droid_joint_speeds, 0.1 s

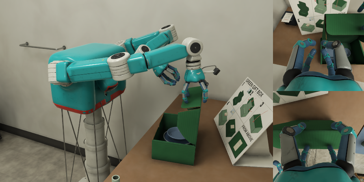R joints 101 21 -62 38 -96 97 -19, 620 -93 1123, 14 4 -99, -54 -83 -11, 86, tips 0 -50 123, 50 0 123, 0 50 123, -49 0 123. L joints 108 36 -83 118 -122 101 69, 474 70 1126, 79 17 -59, 55 -62 56, 23, tips 0 18 123, 18 0 123, 0 -18 123, -19 0 123. Torso joints 460. Base. Camera 848 -1068 1524, -43 83 -36, 89 46 0

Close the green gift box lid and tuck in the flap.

[-0.16, 0.24, 0.02, 0.62, 0.01, 0.01, 0.33, 0.31, 0.000, 0.000, 0.000, 0.000, 0.000, 0.000, 0.000, 0.000, 0.000, 0.000, 0.000, 0.000, -0.08, 0.72, 0.07, 0.60, 0.02, -0.05, -0.12, 0.82, 0.000, 0.000, 0.000, 0.000, 0.000, 0.000, 0.000, 0.000, 0.000, 0.000, 0.000, 0.000, 0.000, 0.000, 0.000, 0.00]
